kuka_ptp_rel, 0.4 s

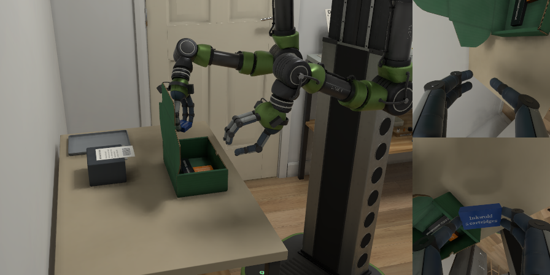R joints 32 -13 115 41 -85 120, 391 -310 103, 1 12 -99, -84 -54 -7, 65, tips 0 -41 145, 12 41 146, -12 41 147. L joints -17 -10 124 2 -99 -7, 501 74 203, 75 -33 -57, -52 24 -82, 30, tips 0 24 145, 12 -23 146, -12 -23 146. Torso joints 718. Base. Camera 1262 920 754, -56 -71 -42, -79 62 0

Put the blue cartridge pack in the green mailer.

R: PTP_REL {A1 -18.29, A2 2.49, A3 -0.09, A4 -3.14, A5 -2.32, A6 2.70}
R: GRIP(50.1)
L: GRIP(30.4)
